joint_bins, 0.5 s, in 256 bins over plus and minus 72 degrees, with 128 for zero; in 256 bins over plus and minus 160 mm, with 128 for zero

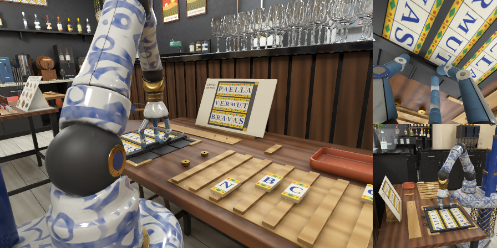R joints -30 31 14 94 -8 56 46, 431 313 21, -1 0 -100, 100 0 -1, 43, tips 0 -63 146, 11 7 145, -11 7 146. Torso joints 389. Base. Camera -63 -344 291, 68 69 -25, 70 -71 -4

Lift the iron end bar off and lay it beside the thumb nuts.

128 126 128 131 128 127 129 50 128 127 128 126 130 128 129 130 128 128 128 128 128
